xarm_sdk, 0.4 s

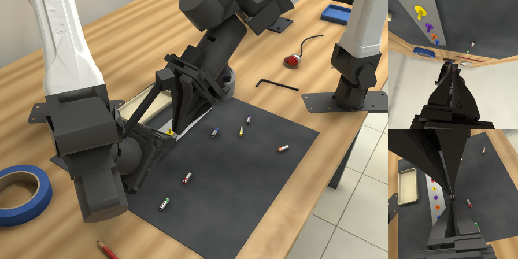R 244 -103 76, -50 49 -71, 70 72 1, 7. L 226 -85 86, 58 -59 -57, 71 70 -1, 7. Camera 728 -98 530, -74 6 -67, 7 100 1
right.set_servo_cartesian([243.9, -103.2, 75.8, 179.2, -44.5, 136.5])
right.set_gripper_position(77)
left.set_servo_cartesian([225.8, -85.2, 86.4, -179.4, 55.3, 135.2])
left.set_gripper_position(75)

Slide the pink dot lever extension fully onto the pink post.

right.set_servo_cartesian([243.8, -103.1, 75.8, 179.3, -44.4, 136.4])
right.set_gripper_position(201)
left.set_servo_cartesian([225.6, -85.3, 86.4, -179.3, 55.3, 135.2])
left.set_gripper_position(0)
